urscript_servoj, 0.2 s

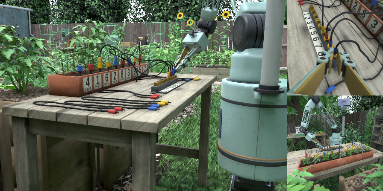R joints 65 39 118 -138 -60 21, 429 -399 82, 35 61 -71, 87 -50 0, 11. Torso joints 33. Camera 20 1204 228, 35 -92 -18, -93 -36 1
servoj([1.1389, 0.6800, 2.0636, -2.4154, -1.0557, 0.3736])
rq_move(239)
set_torso([0.033])

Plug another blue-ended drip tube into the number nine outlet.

servoj([1.1389, 0.6867, 2.0661, -2.4104, -1.0463, 0.3661])
rq_move(255)
